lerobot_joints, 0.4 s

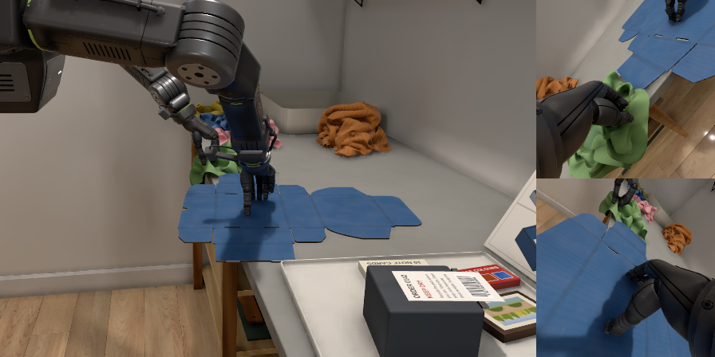R joints 87 22 -123 91 82 -17 4, 492 19 13, 1 2 -100, 34 94 3, 81, tips 13 -8 102, 18 89 104, 3 90 105, -11 90 102, -24 88 86. L joints 75 80 -111 122 32 -36 58, 422 306 31, -2 0 -100, -97 23 2, 0, tips 13 -39 105, 17 -53 105, 3 -48 106, -11 -45 103, -23 -46 92. Torso joints 726. Base. Camera 289 -1046 390, 21 94 -28, 98 -21 3
{"right_j1.pos": 86.5, "right_j2.pos": 21.5, "right_j3.pos": -122.9, "right_j4.pos": 90.7, "right_j5.pos": 82.1, "right_j6.pos": -17.3, "right_j7.pos": 4.1, "right_grip.pos": 100, "right_thumb_x.pos": 12.8, "right_thumb_y.pos": -8.1, "right_thumb_z.pos": 102.4, "right_index_x.pos": 17.7, "right_index_y.pos": 89.3, "right_index_z.pos": 104.2, "right_middle_x.pos": 3.3, "right_middle_y.pos": 90.2, "right_middle_z.pos": 105.1, "right_ring_x.pos": -10.5, "right_ring_y.pos": 89.9, "right_ring_z.pos": 102.2, "right_little_x.pos": -23.6, "right_little_y.pos": 87.9, "right_little_z.pos": 85.7, "left_j1.pos": 75.4, "left_j2.pos": 80.4, "left_j3.pos": -111.0, "left_j4.pos": 122.1, "left_j5.pos": 32.4, "left_j6.pos": -36.2, "left_j7.pos": 58.3, "left_grip.pos": 0, "left_thumb_x.pos": 12.8, "left_thumb_y.pos": -38.8, "left_thumb_z.pos": 104.6, "left_index_x.pos": 17.2, "left_index_y.pos": -52.8, "left_index_z.pos": 105.0, "left_middle_x.pos": 2.8, "left_middle_y.pos": -48.3, "left_middle_z.pos": 106.0, "left_ring_x.pos": -11.1, "left_ring_y.pos": -44.8, "left_ring_z.pos": 102.7, "left_little_x.pos": -23.4, "left_little_y.pos": -46.0, "left_little_z.pos": 92.1, "t1.pos": 726.3, "forward.pos": 0.0, "left.pos": 0.0, "turn_left.pos": 0.0}

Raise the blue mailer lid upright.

{"right_j1.pos": 85.8, "right_j2.pos": 21.6, "right_j3.pos": -123.0, "right_j4.pos": 90.4, "right_j5.pos": 81.3, "right_j6.pos": -16.6, "right_j7.pos": 4.5, "right_grip.pos": 100, "right_thumb_x.pos": 18.3, "right_thumb_y.pos": -7.1, "right_thumb_z.pos": 102.6, "right_index_x.pos": 17.8, "right_index_y.pos": 89.0, "right_index_z.pos": 104.3, "right_middle_x.pos": 3.3, "right_middle_y.pos": 86.6, "right_middle_z.pos": 106.0, "right_ring_x.pos": -10.6, "right_ring_y.pos": 89.9, "right_ring_z.pos": 102.2, "right_little_x.pos": -23.7, "right_little_y.pos": 87.8, "right_little_z.pos": 85.8, "left_j1.pos": 74.9, "left_j2.pos": 82.4, "left_j3.pos": -111.3, "left_j4.pos": 122.7, "left_j5.pos": 32.0, "left_j6.pos": -35.0, "left_j7.pos": 57.4, "left_grip.pos": 0, "left_thumb_x.pos": 14.5, "left_thumb_y.pos": -53.8, "left_thumb_z.pos": 98.4, "left_index_x.pos": 17.0, "left_index_y.pos": -45.5, "left_index_z.pos": 102.8, "left_middle_x.pos": 3.3, "left_middle_y.pos": -43.5, "left_middle_z.pos": 104.1, "left_ring_x.pos": -11.0, "left_ring_y.pos": -44.4, "left_ring_z.pos": 102.6, "left_little_x.pos": -23.5, "left_little_y.pos": -46.0, "left_little_z.pos": 92.1, "t1.pos": 725.8, "forward.pos": 0.0, "left.pos": 0.0, "turn_left.pos": 0.0}
